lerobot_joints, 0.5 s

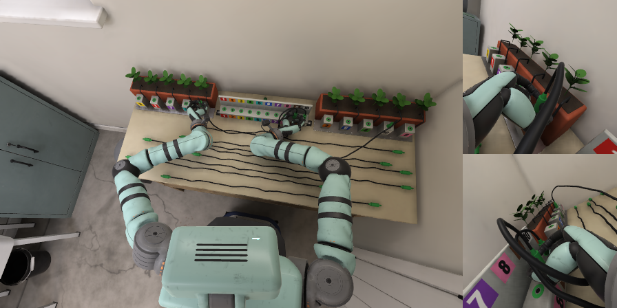R joints 88 24 -97 79 139 147 -35, 632 -132 65, 96 -15 -22, -14 -99 3, 3, tips 16 27 91, 15 48 92, 6 38 53. L joints 57 58 -60 108 146 98 -39, 631 261 77, 90 -25 -37, -27 -96 1, 3, tips 16 -28 89, 16 -49 91, 5 -38 53. Torso joints 214. Base. Camera 195 -36 940, 25 15 -96, 18 -98 -10
{"right_j1.pos": 87.7, "right_j2.pos": 24.4, "right_j3.pos": -97.2, "right_j4.pos": 78.9, "right_j5.pos": 139.4, "right_j6.pos": 146.8, "right_j7.pos": -34.6, "right_grip.pos": 4, "right_thumb_x.pos": 16.0, "right_thumb_y.pos": 26.7, "right_thumb_z.pos": 90.7, "right_index_x.pos": 15.3, "right_index_y.pos": 47.8, "right_index_z.pos": 92.0, "right_middle_x.pos": 5.6, "right_middle_y.pos": 37.8, "right_middle_z.pos": 52.7, "left_j1.pos": 56.9, "left_j2.pos": 57.7, "left_j3.pos": -60.5, "left_j4.pos": 107.7, "left_j5.pos": 146.0, "left_j6.pos": 97.9, "left_j7.pos": -38.9, "left_grip.pos": 3, "left_thumb_x.pos": 16.0, "left_thumb_y.pos": -28.0, "left_thumb_z.pos": 89.4, "left_index_x.pos": 15.5, "left_index_y.pos": -48.8, "left_index_z.pos": 91.0, "left_middle_x.pos": 5.2, "left_middle_y.pos": -37.6, "left_middle_z.pos": 52.6, "t1.pos": 214.1, "forward.pos": 0.0, "left.pos": 0.0, "turn_left.pos": 0.0}

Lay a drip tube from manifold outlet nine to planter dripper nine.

{"right_j1.pos": 87.5, "right_j2.pos": 24.2, "right_j3.pos": -97.1, "right_j4.pos": 78.5, "right_j5.pos": 139.4, "right_j6.pos": 146.6, "right_j7.pos": -34.5, "right_grip.pos": 0, "right_thumb_x.pos": 15.9, "right_thumb_y.pos": 41.3, "right_thumb_z.pos": 82.9, "right_index_x.pos": 18.3, "right_index_y.pos": 33.7, "right_index_z.pos": 83.0, "right_middle_x.pos": 5.5, "right_middle_y.pos": 37.3, "right_middle_z.pos": 53.4, "left_j1.pos": 56.8, "left_j2.pos": 57.4, "left_j3.pos": -60.5, "left_j4.pos": 107.1, "left_j5.pos": 146.1, "left_j6.pos": 97.5, "left_j7.pos": -38.6, "left_grip.pos": 0, "left_thumb_x.pos": 16.0, "left_thumb_y.pos": -40.0, "left_thumb_z.pos": 84.4, "left_index_x.pos": 17.3, "left_index_y.pos": -36.7, "left_index_z.pos": 84.0, "left_middle_x.pos": 5.1, "left_middle_y.pos": -37.1, "left_middle_z.pos": 53.2, "t1.pos": 213.6, "forward.pos": 0.0, "left.pos": 0.0, "turn_left.pos": 0.0}
